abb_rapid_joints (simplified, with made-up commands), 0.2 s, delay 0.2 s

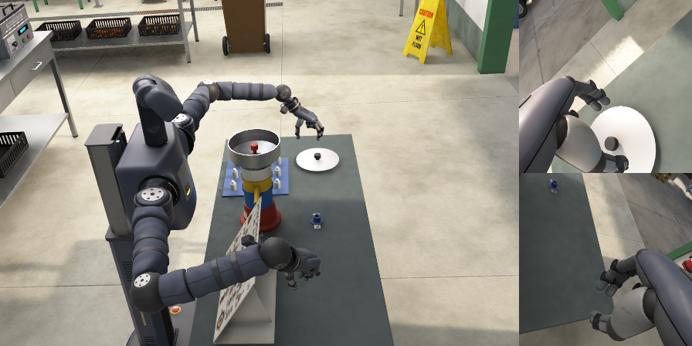R joints 84 83 -70 95 118 -76 -43, 475 -410 304, 1 4 -100, 58 82 4, 27, tips 15 26 124, 24 67 125, 6 68 125, -10 40 66, -21 39 59. L joints 88 83 -98 75 106 -45 -22, 533 580 164, 0 -1 -100, -99 14 0, 70, tips 15 -4 124, 24 -89 125, 7 -89 125, -10 -40 66, -21 -40 59. Torso joints 644. Base. Camera 486 -1438 1336, -7 83 -55, 100 4 -7
T_ROB_R: MoveAbsJ [84.2,83.3,-69.9,94.6,117.7,-76.0,-43.2], v10, fine, tool0;
T_ROB_R: g_MoveTo 26.6;
T_ROB_R: Set_thumb [14.9,25.9,124.3];
T_ROB_R: Set_index [24.0,67.3,125.1];
T_ROB_R: Set_middle [6.3,67.6,124.9];
T_ROB_R: Set_ring [-9.7,39.9,66.2];
T_ROB_R: Set_little [-21.0,39.3,59.1];
T_ROB_L: MoveAbsJ [87.6,82.5,-97.8,75.1,106.0,-45.2,-22.1], v10, fine, tool0;
T_ROB_L: g_MoveTo 70.3;
T_ROB_L: Set_thumb [15.2,-4.1,124.5];
T_ROB_L: Set_index [23.9,-89.4,125.2];
T_ROB_L: Set_middle [6.6,-89.4,125.3];
T_ROB_L: Set_ring [-9.8,-40.0,66.1];
T_ROB_L: Set_little [-21.2,-39.6,59.5];
Set_torso [643.9];
Set_base [0.0,0.0,0.0];

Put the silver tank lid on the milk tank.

T_ROB_R: MoveAbsJ [84.8,83.1,-69.7,94.3,117.6,-76.7,-43.0], v20, fine, tool0;
T_ROB_R: g_MoveTo 26.5;
T_ROB_R: Set_thumb [15.0,25.2,124.3];
T_ROB_R: Set_index [23.9,67.0,125.0];
T_ROB_R: Set_ring [-9.8,40.0,65.6];
T_ROB_R: Set_little [-21.4,39.3,58.5];
T_ROB_L: MoveAbsJ [82.8,72.7,-106.8,59.1,107.4,-32.2,-10.6], v400, fine, tool0;
T_ROB_L: g_MoveTo 70.5;
T_ROB_L: Set_thumb [15.2,-4.3,124.5];
T_ROB_L: Set_middle [6.5,-89.0,125.8];
T_ROB_L: Set_ring [-9.9,-40.6,65.4];
T_ROB_L: Set_little [-21.8,-39.7,59.0];
Set_torso [638.8];
